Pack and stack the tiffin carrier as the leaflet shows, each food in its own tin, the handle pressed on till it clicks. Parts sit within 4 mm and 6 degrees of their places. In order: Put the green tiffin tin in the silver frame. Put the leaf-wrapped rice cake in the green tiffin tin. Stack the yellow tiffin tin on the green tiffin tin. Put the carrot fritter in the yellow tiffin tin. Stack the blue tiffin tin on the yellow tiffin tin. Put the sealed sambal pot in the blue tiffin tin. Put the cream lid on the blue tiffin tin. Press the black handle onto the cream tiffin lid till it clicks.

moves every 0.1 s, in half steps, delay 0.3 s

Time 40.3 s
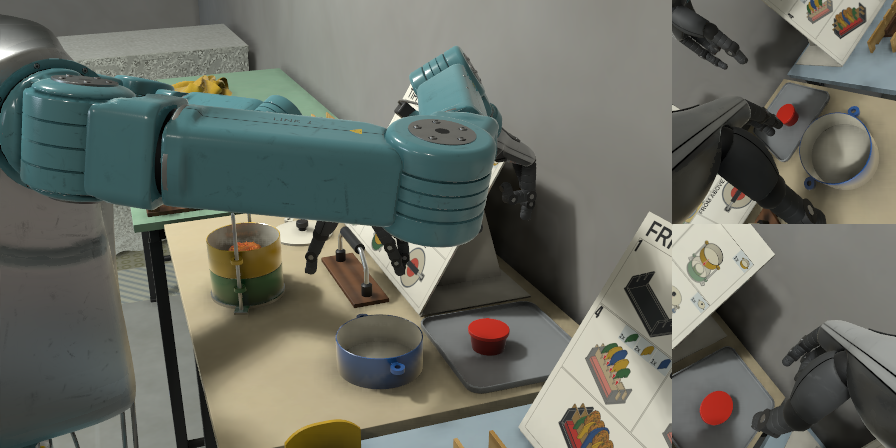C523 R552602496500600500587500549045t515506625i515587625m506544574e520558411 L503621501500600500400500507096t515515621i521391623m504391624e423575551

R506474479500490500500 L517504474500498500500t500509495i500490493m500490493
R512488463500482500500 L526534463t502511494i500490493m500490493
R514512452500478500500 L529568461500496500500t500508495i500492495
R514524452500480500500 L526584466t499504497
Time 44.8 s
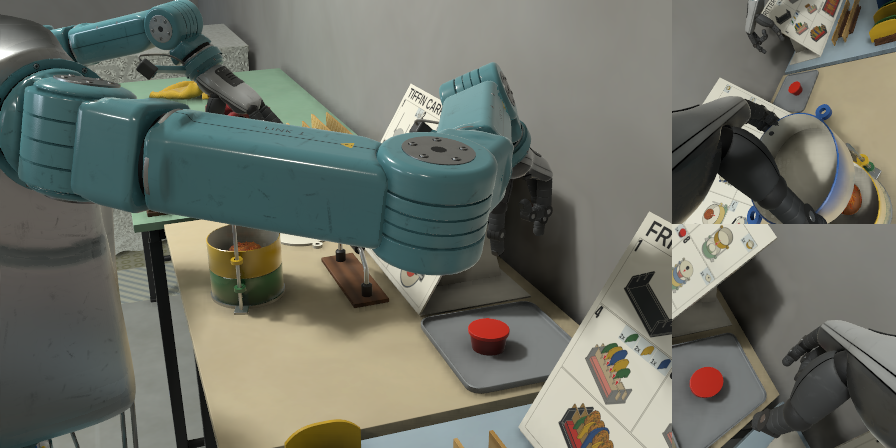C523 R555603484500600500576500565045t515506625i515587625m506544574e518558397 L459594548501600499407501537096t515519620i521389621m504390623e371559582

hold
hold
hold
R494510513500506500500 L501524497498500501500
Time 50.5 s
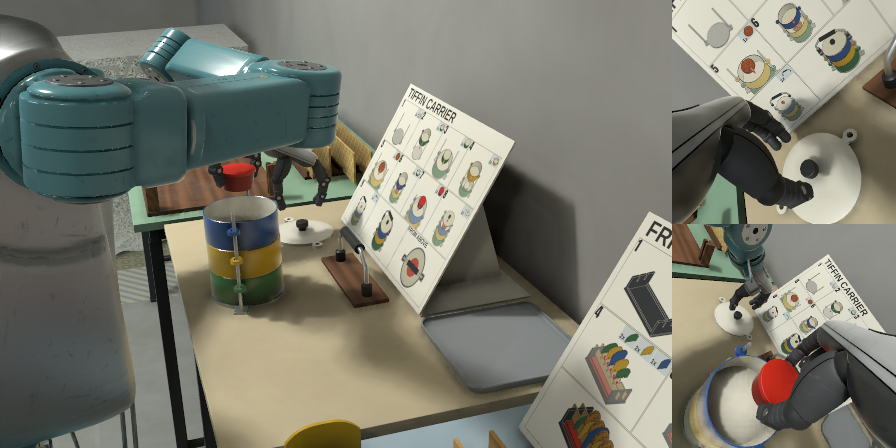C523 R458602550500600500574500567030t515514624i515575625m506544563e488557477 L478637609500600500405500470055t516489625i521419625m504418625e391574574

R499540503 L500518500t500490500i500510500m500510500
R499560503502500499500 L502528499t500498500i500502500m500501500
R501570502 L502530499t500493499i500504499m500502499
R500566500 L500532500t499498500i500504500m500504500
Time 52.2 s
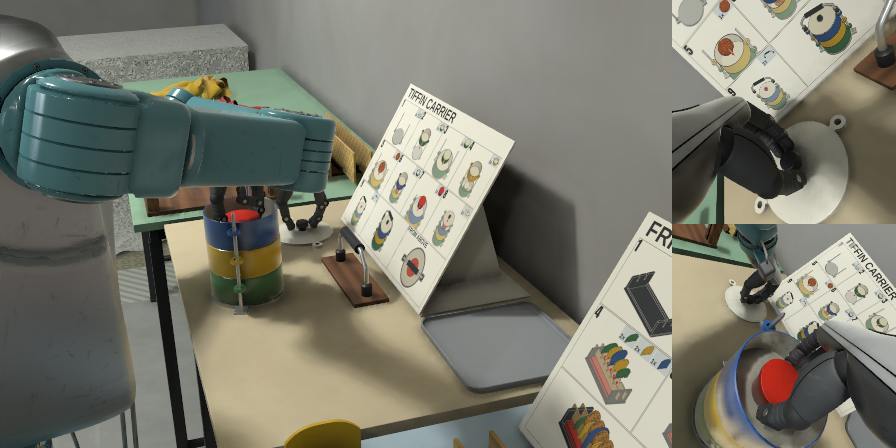C523 R458622550500600501574499567032t515514624i515576625m506545563e485570475 L478648609500600500405500470027t515474624i521433625m504432625e395579570

Rt500494500i500507500m500500502 Lt500501500i500505500m500504500
Rt500493500i500509500m500500506 Li500499500m500505500
Rt500495500m500499507 Li500499500
Rt500498500m500500506 Lm500505500
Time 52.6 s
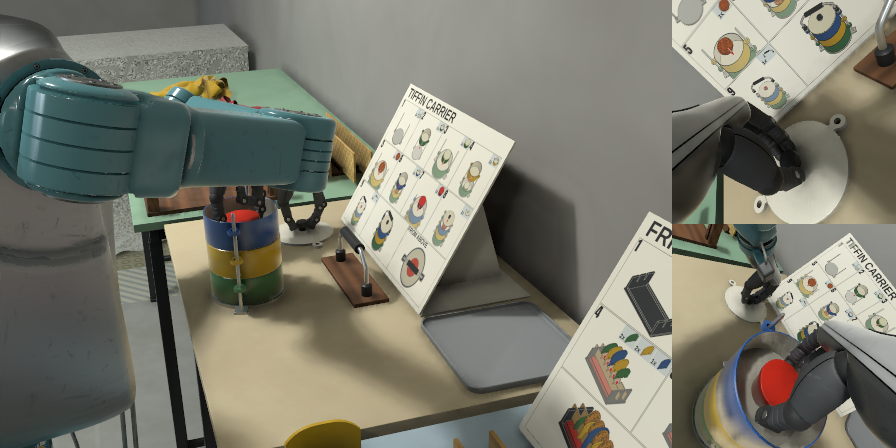C523 R458622550500600501574499567035t515511624i515579625m506544563e485570475 L478648609500600500405500470020t515471625i521436626m504436625e395579570

R500496500m500500505 Lt500496499i500504499m500500499
R500476500t500501500m500501504 Lt500491498i500507498m500501499
R501452497i501500500 L500498500
R507432488 L500484500
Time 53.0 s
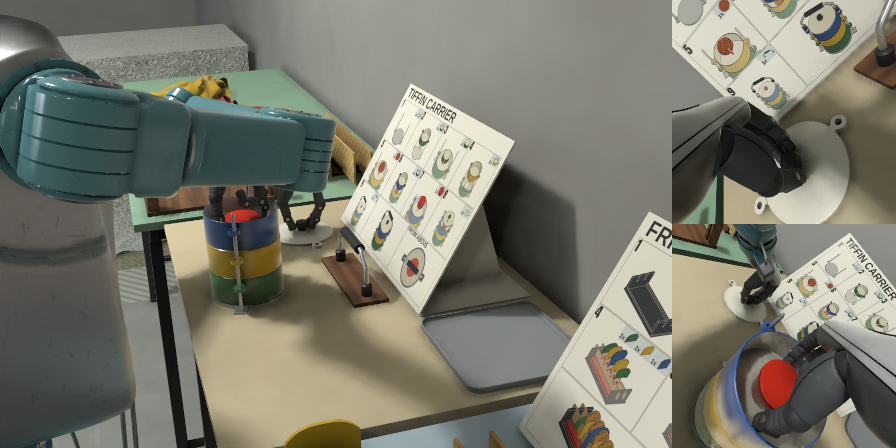C523 R458622550500600501574499567045t515506624i514587625m506543570e485570475 L478648609500600500405500470020t515473625i521435626m504440626e395579570

R517424474m500500501e532450491 L500464500t501491498i499506499m500503499
R531438448e553444474 L499434496t501489497i499507498
R542460426497502499500e564464455 L497410492e465456531
R549478415e565486440 L494396484500502500500t501487496i500509497m500504498e463450532
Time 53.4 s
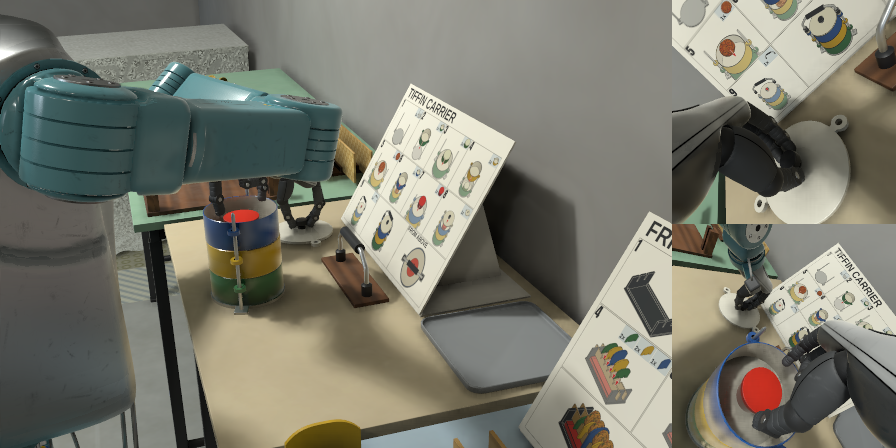C523 R459611549500600501574499568044t515506624i515587625m506544574e487566475 L478646609500600500405500470017t515471624i521438625m504439625e395579571

R552488412498502501500e564496431 L492394477500506500500t501486496i500510497e464452526
R553496410e560502424 L488400464500510500500t502485496
R553500410498502501500e555502420 L485406452498512501500
R551504411e549502415 L479414437498514501500
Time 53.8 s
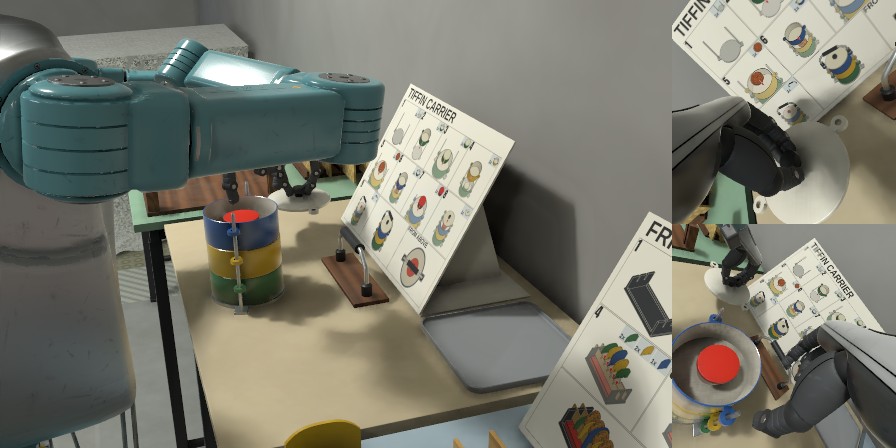C523 R468603533500600501574499567044t515506624i515587625m506544574e500558467 L477627607500600501404500471016t515470624i521438625m504440625e388571576

R549506415497504499500e543502413 L475426423497518499500
R542506429e531502427 L471442413497520499500
R529506450e521500445 L468458406498522501500
R516502473 L468474401498524501500
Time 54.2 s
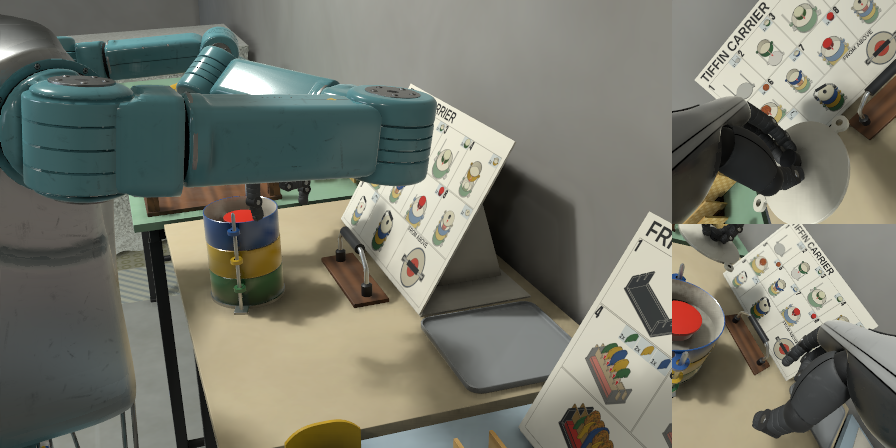C523 R478603514500600501575500566044t515506624i515587625m506544574e512559449 L474608596500600501402500480016t515470624i522438625m504440625e380563580

L466486398498524501500
R500500500500500500500 L465498396498524501500
L466504398498524501500
L471506409498522501500t501486496i499511496
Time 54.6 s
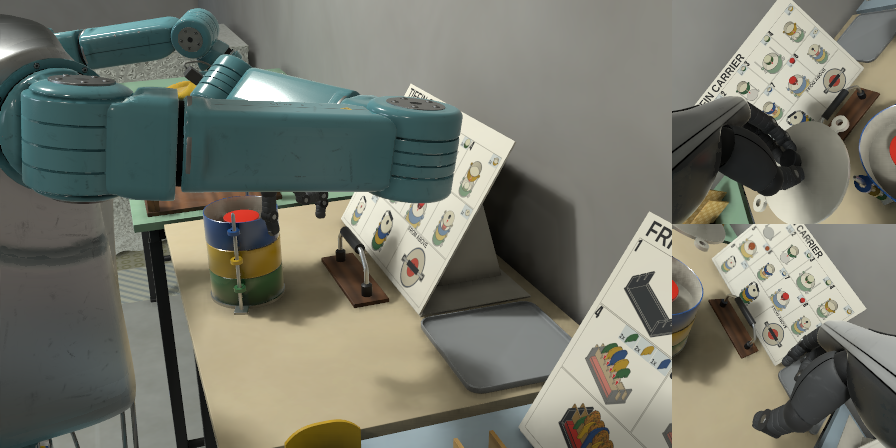C523 R484603505500600500576500565044t515506624i515587625m506544574e516559437 L467600576500600501400500496016t515470624i522438625m504440625e372560582

L476508425498518501500
L483506449498512501500
L490504471498508501500
L496502486
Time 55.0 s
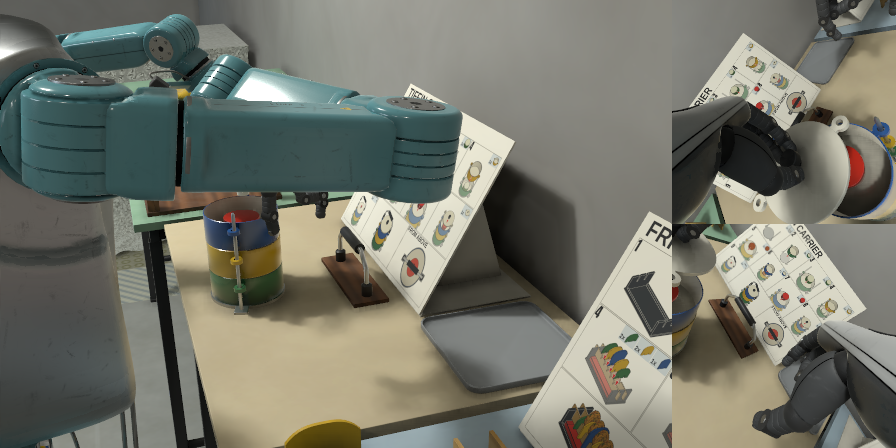C523 R484603505500600500576500565044t515506624i515587625m506544574e517559437 L460601556500600501401500512016t515470624i522438625m504440625e368561582

L499500491
L499500496
L499500498500502500500
L500500500
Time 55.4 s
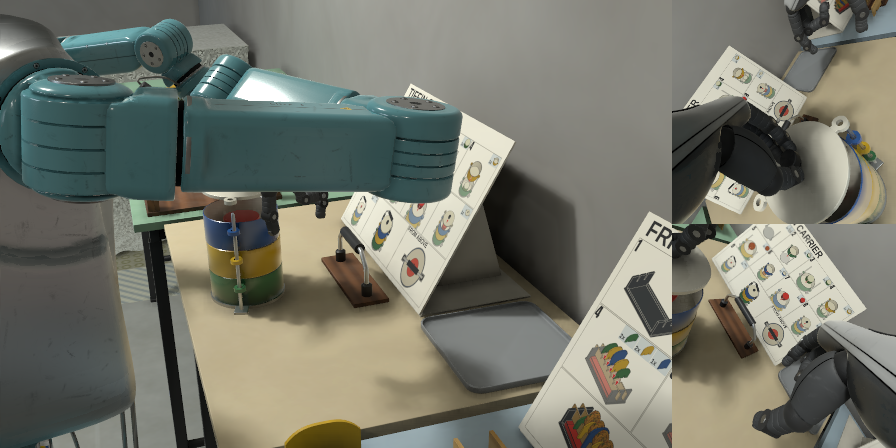C523 R484603505500600500576500565044t515506624i515587625m506544574e516559437 L458602550500600500401500516016t515470624i522438625m504440624e367562582

hold
hold
L500502500499496498500
L500506500498494497500
L500512500
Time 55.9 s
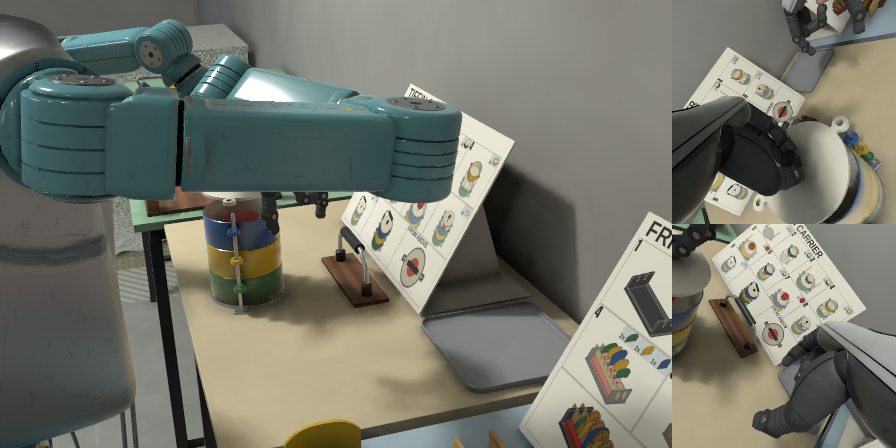C523 R484603505500600500576500565044t515506624i515587625m506544574e516559437 L458602550500600500402500517016t515470624i522438625m504440624e368562582

L500514500499498498500
L502516499
L500518500
L500520500
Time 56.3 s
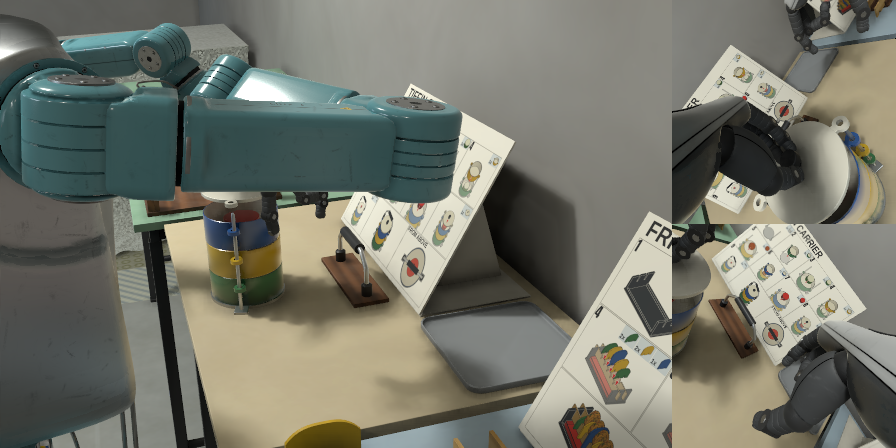C523 R483603505500600500576500565044t515506624i515587625m506544574e516559437 L458603550501600499401501515016t515470624i522438625m504440624e367563581

L500520500e500502500
L500520500
L500520500
L500512500
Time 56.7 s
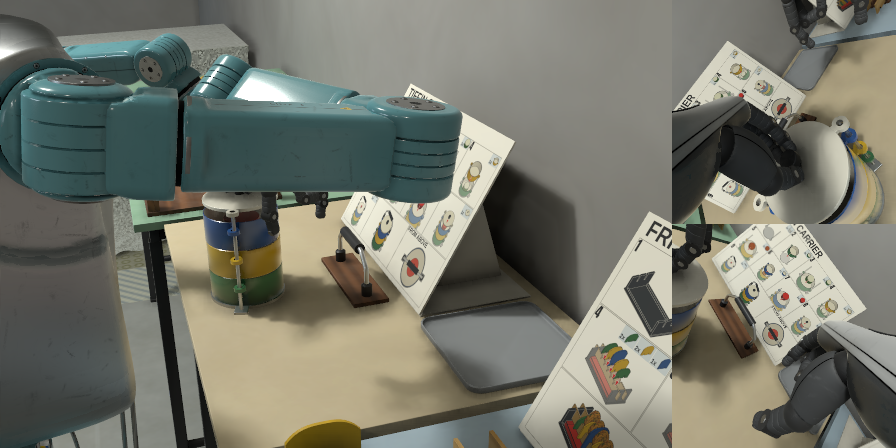C523 R484603505500600500576500565044t515506624i515587625m506544574e516559437 L458607550501600499401502514016t515470624i522438625m504440624e366564581

hold
Lt503486496i498511496m501503499
hold
L500502500t502489497i499509497m501502499
